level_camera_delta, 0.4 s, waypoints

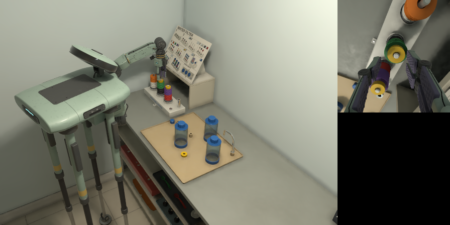R -57 1039 1943, 0 100 0, 56 0 83, 48. Base. Camera 1243, 0 57 82, 100 0 0

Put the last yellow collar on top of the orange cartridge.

R520473417500489500503 B500500500
